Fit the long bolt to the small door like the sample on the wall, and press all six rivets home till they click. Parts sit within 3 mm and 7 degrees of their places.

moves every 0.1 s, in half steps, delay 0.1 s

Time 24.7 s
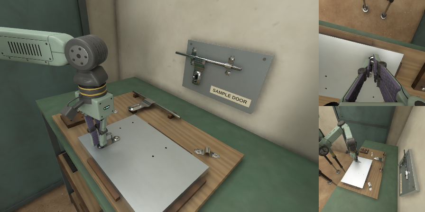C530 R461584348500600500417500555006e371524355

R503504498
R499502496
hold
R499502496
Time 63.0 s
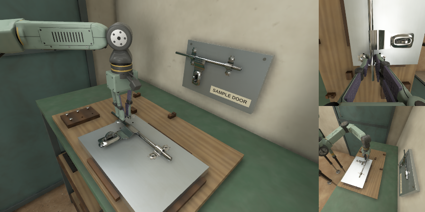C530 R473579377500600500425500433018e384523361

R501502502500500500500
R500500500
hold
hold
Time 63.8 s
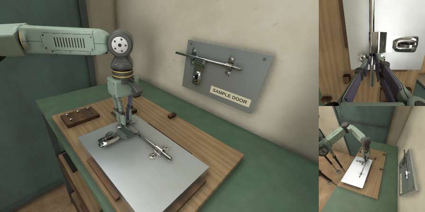C530 R473583376500600500426500432018e384524361

R500508500
hold
hold
hold
R500500500500498500510
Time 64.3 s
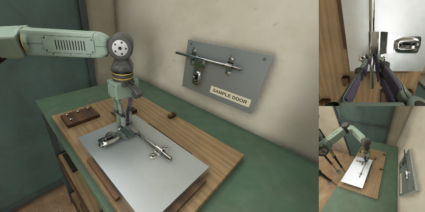C530 R474585376500600500426500432018e384525361

R500500500500498500509
R500500500500500500500
hold
R498490501
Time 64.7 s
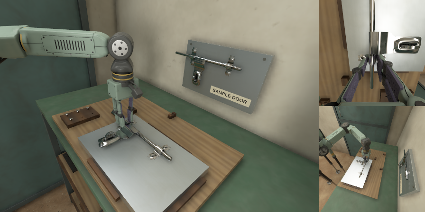C530 R474585376500600500427500432027e384525361

R497472502
R482462513
R455470526
R429482545500500500497
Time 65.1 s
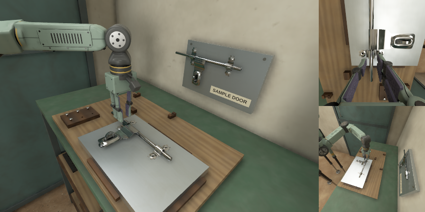C530 R471579378500600500427500432027e383523360

R406492558
R390500567500500500496
R389504568
R398510564
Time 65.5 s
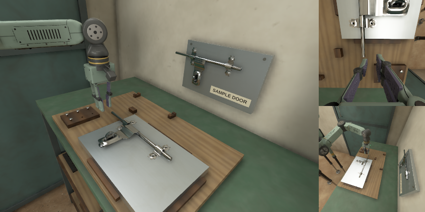C530 R449578391500600500427500432022e369525354

R411520554
R435530540
R463540523
R487538509
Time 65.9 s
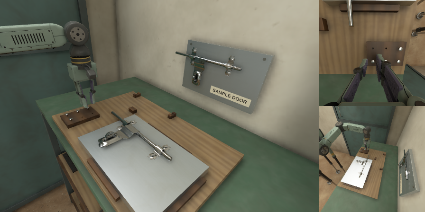C530 R432583401500600500427500432022e360529349

R498520501
R500506500
hold
hold
hold
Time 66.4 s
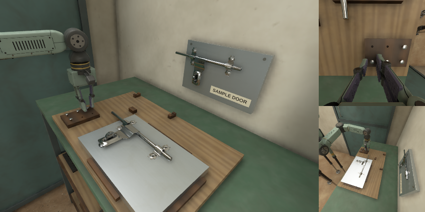C530 R431587402500600500427500432022e358532349

R502500499500500500477
hold
R500500500
hold
hold
